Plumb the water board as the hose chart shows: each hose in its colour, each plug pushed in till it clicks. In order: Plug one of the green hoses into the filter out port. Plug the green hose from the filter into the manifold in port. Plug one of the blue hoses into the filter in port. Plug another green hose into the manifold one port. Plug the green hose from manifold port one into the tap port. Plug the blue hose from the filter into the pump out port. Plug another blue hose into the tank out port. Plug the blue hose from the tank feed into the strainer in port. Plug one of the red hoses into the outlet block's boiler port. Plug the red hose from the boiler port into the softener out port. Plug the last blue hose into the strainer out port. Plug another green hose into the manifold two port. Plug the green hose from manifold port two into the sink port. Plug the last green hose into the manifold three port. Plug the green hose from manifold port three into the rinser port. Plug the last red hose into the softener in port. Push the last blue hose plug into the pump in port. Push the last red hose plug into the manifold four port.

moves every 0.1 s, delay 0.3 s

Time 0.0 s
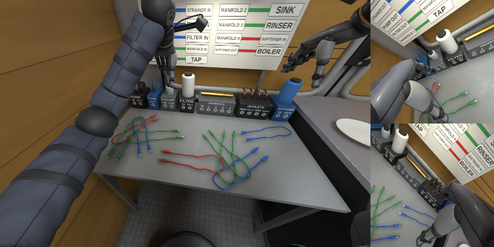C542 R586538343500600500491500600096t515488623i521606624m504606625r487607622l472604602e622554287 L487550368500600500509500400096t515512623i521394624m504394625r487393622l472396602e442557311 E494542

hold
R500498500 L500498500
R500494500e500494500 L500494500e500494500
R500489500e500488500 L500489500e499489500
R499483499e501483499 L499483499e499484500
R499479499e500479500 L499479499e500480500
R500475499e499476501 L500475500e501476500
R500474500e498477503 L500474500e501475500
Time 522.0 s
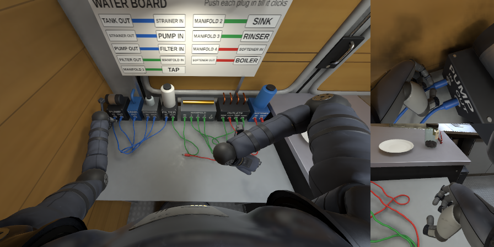C555 R568639300524586544588500452014t518527607i518568608m506543574r490540566l479539560e601569308 L382669372525583549596473498000t517465608i519443609m507456574r490460565l479461559e418620270 E494554

L500499501t503480487i504521484m500500497r500500497l501499497
L500498502t502485491i503516489m500500497r500500497l501499497
L500497506t503483490i504518488m500500497
L501496510t503481488i504520486m500500497r500500497l500500498
L502495514t503480487i504521484m500500497l500500498
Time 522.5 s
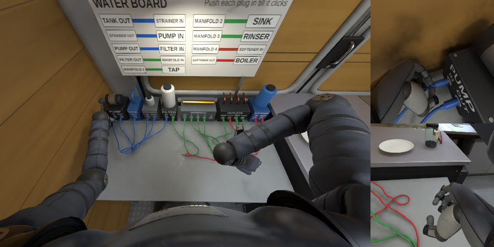C555 R568639300524586544588500452014t518527607i518568608m506543574r490540566l479539560e601569308 L382669372525584549596473498000t517462604i519446607m507456571r490460563l479461556e419620270 E494554

L503495518i505521484m500500497r500499497l500500498
R501501502 L503494517m500500497l500499498
R501501502 Lm500500497r500499498
L501495503
L500496496
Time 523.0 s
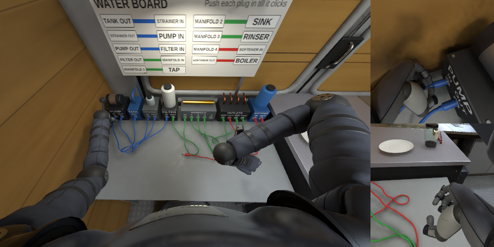C555 R568639301524586545588500452014t518527607i518568608m506543574r490540566l479539560e601569309 L382670375525584548596472499000t516461604i519445607m507456566r490460558l479460553e419618275 E494554

L500497496t505481488i505522484m500499499r500498499l500499499
L500497497
L500497497
hold
hold
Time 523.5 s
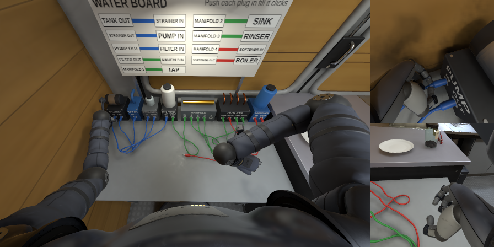C555 R568639300524587544588500452014t518527607i518568608m506543574r490540566l479539560e601569308 L382669373525583549596473498000t516461604i519445608m507455563r490458556l478458551e419619271 E494554

R500500500 L499497497t503487493i503515489m500501503r500501502l500501501
L499497497t502500499i501501496m500502507r500501503l501502505
Lt501509503i499490499m499500508r500502508l500501506
R501499498 L500498498t500510502i498489499m499499507r500501505l501501507
L500499498t499510502i498490500m500500505
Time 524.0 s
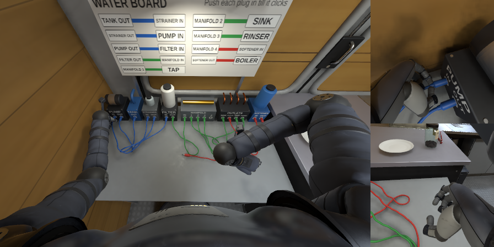C555 R568639300524587544588500452014t518527607i518568608m506543574r490540566l479539560e601569308 L382669373525583549596472498000t517461604i519445609m507456564r490458557l478459551e419619271 E494554

R500500500 Lt500504500i499497500r500500502
hold
Lm500500501r500500502
Lr500500502
L500498498
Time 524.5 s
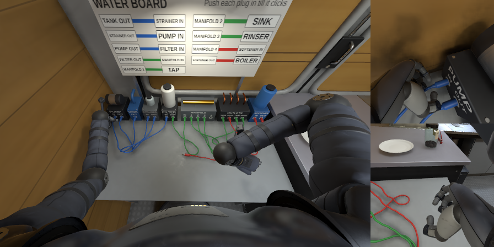C555 R568639300524586544588500452014t518527607i518568608m506543574r490540566l479539560e601569308 L382668373525583549596473498012t517472607i517433607m506457574r490459564l479460559e419620271 E494554

L497490493
L495480487e493505486
L500473478500499501500e494510477
L507471469500499503500t500501500i500499500
L517474463500498505500
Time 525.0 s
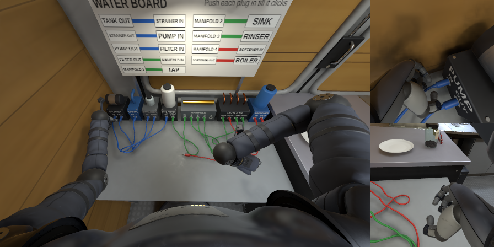C555 R568639300524586544588500452014t518527607i518568608m506543574r490540566l479539560e601569308 L381667372525583549596473498012t518472606i517434607m506457574r490459566l479460559e418620270 E494554

L528478460500497506500
L535483458500497507500
L537486457500497507500e515513462
L537486457499497507500e505507462
L537487457499497507500e504505465
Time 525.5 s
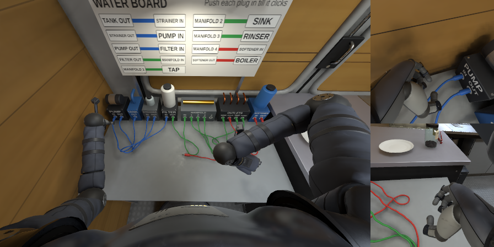C555 R568639300524586544588500452014t518527607i518568608m506543574r490540566l479539560e601569308 L387652355517585550598480501013t518473606i517433607m506457574r490459566l479460559e420628254 E494554

L536487458499497507500e510505468
L534488462499497507500e513504473
L528490470499498506500e506501480
L520494479500498504500e501500487
L509497489e501500494
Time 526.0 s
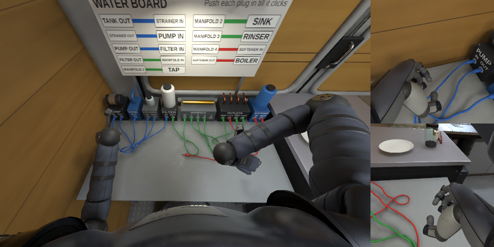C555 R568639300524586544588500452014t518527607i518568608m506543574r490540566l479539560e601569309 L407645331502586550600494507013t518473606i517433607m506457574r490459566l479460559e426633234 E494554

L502499497
hold
hold
hold
hold
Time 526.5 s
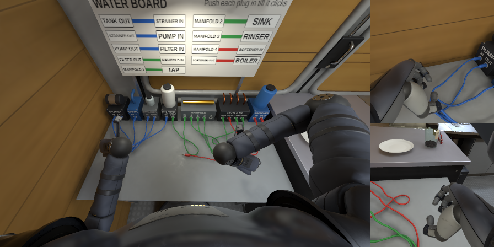C555 R568639300524586544588500452014t518527607i518568608m506543574r490540566l479539560e601569308 L415641321495586550599500510013t518473606i517433607m506457574r490459566l479460559e427633227 E494554

hold
R499501500501501501500
R497502500503503502500
R495503499504504504500
R493505499506506505500
R492507499508508507500
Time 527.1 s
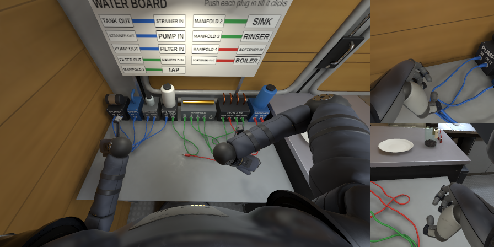C555 R568640300523586545587502451014t518527607i518568608m506543574r490540566l479539560e601569308 L415641321495586550599500510013t518473606i517433607m506457574r490459566l479460559e427633227 E494554

R490508499509510508500
R489508499511512510500e503512494
R487509499512515511500e504516492
R486510498513517512500
R485511498514519514500
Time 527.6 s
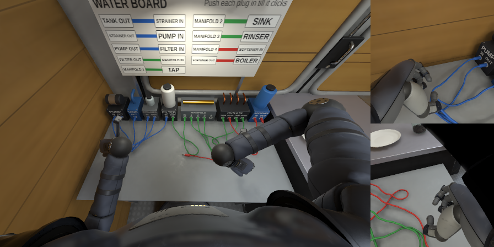C555 R562644300521581555576523439014t518527607i518568608m506543574r490540566l479539560e601574307 L415641321495586550599500510013t518473606i517433607m506457574r490459566l479460559e427633227 E494554

R483511497514522515500
R483511497514525516500
R482511497514527517500e505518487
R482511496513529517500e505520485
R481512495512531518500e504519485
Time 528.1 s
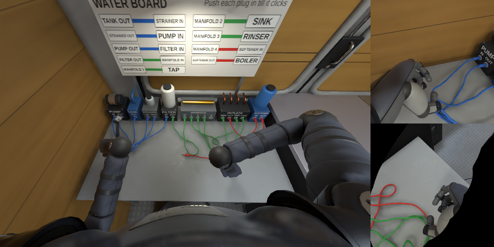C555 R554649300526570566537556426014t518527607i518568608m506543574r490540566l479539560e602583303 L415641321495586550599500510013t518473606i517433607m506457574r490459566l479460559e427633227 E494554

R480511496512533519500e504518484
R480511496511535519500e505518483
R480511496510537520500e505517482
R480510497509539520500e505517480
R481509498507540520500e506517479
